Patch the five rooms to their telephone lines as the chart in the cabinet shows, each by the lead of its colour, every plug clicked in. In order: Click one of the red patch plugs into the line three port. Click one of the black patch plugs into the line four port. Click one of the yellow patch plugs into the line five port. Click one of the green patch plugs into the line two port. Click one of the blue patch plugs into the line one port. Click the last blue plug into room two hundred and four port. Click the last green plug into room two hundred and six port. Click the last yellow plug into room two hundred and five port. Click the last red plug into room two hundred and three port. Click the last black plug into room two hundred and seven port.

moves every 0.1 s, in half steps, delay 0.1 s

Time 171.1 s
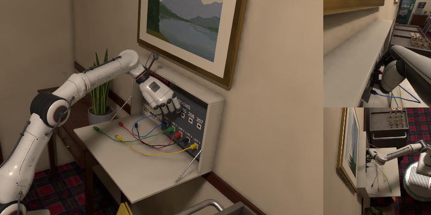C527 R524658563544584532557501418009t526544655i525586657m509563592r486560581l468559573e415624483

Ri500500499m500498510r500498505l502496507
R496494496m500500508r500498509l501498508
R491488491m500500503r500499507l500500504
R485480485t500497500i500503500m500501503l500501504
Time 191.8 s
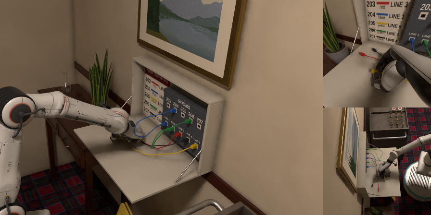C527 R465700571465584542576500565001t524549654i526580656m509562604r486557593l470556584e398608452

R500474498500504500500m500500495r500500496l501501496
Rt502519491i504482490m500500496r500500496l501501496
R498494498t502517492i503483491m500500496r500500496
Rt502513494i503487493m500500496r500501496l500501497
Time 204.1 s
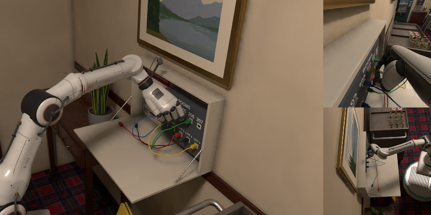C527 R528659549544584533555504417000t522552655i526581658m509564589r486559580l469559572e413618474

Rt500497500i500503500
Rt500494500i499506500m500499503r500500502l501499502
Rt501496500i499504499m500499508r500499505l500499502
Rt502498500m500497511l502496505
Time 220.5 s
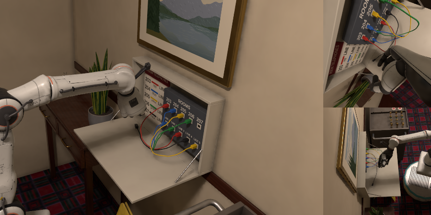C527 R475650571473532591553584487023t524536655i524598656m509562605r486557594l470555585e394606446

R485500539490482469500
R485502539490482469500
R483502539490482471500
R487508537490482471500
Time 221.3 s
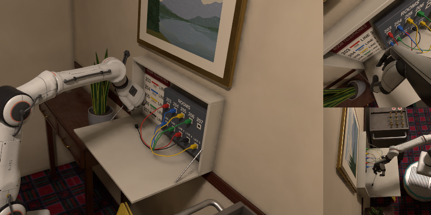C527 R472659589470561573589546497023t524536655i524598656m509562605r486557594l470555585e398608456

R508554523490482471500
R508554523490482469500
R508554521490484469500
R508556521490484469500
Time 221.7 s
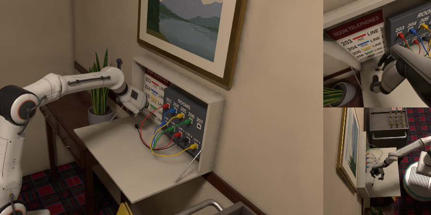C527 R474672594476574563596525508023t524536655i524598656m509562605r486557594l470555585e400610461

R508556521492482469500
R509556519492484471500
R509556517492486475500
R511556511495490482500
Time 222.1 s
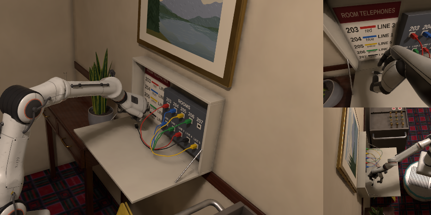C527 R476685598484582554598505520023t524536655i524598656m509562605r486557594l470555585e402612466

R514554503499494488500
R512544497
R510532495
R506516494500502500500
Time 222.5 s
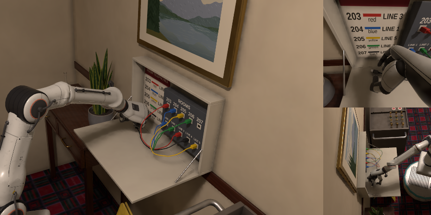C527 R479695599487584553597500523023t524536655i524598656m509562605r486557594l470555585e404613469

hold
hold
hold
R504506500t501505500i501495500
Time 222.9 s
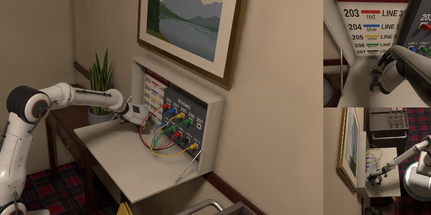C527 R480696599487584553597500523023t524536655i524598656m509562605r486557594l470555585e404613470

R508514503500498500500
R508518503i501495500
R508516503t500502500i500495500
R508516503i500495500
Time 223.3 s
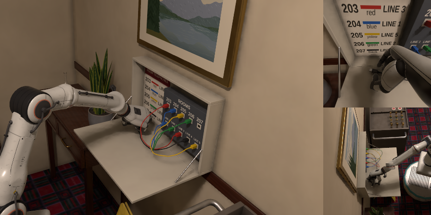C527 R481700600487584553597500524015t524541655i525592657m509562605r486557594l470555585e406615472

R508514503500498500500t500502500i500495500
R506512502t500503500i501495500
R506510500t500504500i501495500
R502508498502500498500t500504500i501495500
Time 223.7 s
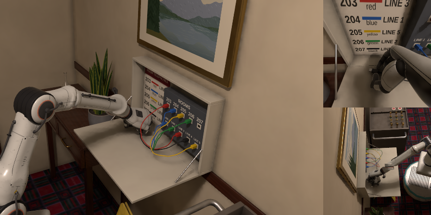C527 R483703601486584552597501525010t524543655i525587657m509562605r486557594l470555585e407616473

R500504498t500504500i500495500
R498502498t500503500i500495500
R498498498500500500500t500504500i500495500
R496492496t500504500i501494500
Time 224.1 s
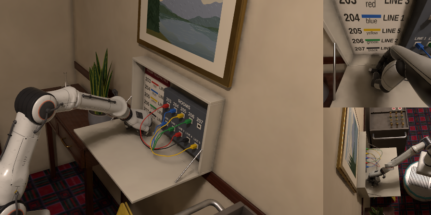C527 R483704601487584553597500525003t524547655i526581657m509562605r486557594l470555585e408616474

R496484496500502500500t500502498i500497498
R494478494500504500500t501509495i502490494m500500497r500500496l500501497
R492472493500506500500t502516491i503485490m500500495l501501496
R490470493500506500500t502518491i503483490r500500496
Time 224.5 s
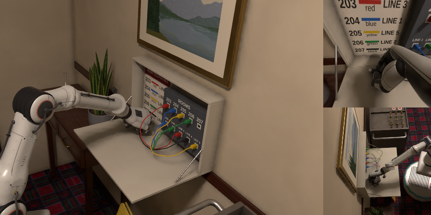C527 R482700600488584553598500522001t524549654i526579656m509562602r486557591l470556582e406615472

R490472493500506500500t502519491i503482489m500500495r500500496l501501496
R492478493500504500500i504482490m500500496r500500496
R494484496500504500500m500500496r500500496l501501497
R496490498i501482489m500500496r500501496l500501497
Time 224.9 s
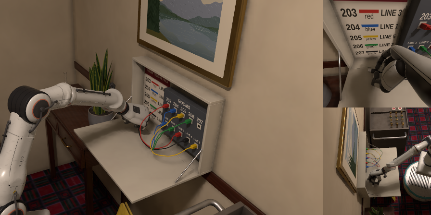C527 R481696599490584554598500519000t523549654i527580657m509562597r486557587l470557578e404614471

Rt504519491m500500496r500501496l500501497
Rm500500496r500501496l500501497
Rm500500496r499501496l500501497
R498496496
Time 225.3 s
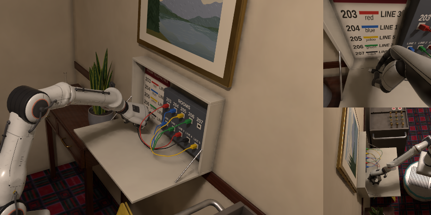C527 R481696600490584554598500518000t523549654i526580657m509562592r486558582l470559574e404614470

R493484491m500501497r499502498l500501498
R487470483500502500500
R475462464500510500500
R460468445500516500500m500501500r500502499
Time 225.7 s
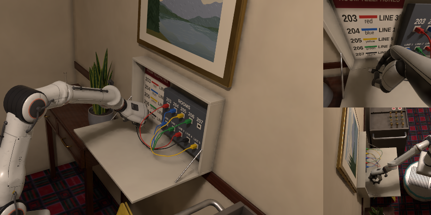C527 R478691596492584554599500515001t523549654i526580657m509563589r486560580l469560572e401611466

R447480428500522500500
R442494413498530500500
R449502406498532500500
R463504405498532502500
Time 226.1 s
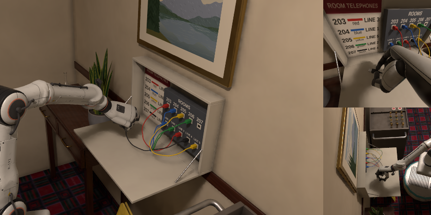C527 R468688581502583555600500497001t523549654i526580657m509564589r486561579l469560572e393607455

R488504401498534502500
R506504396496536502500
R518506395496536502500
R524506396498536502500
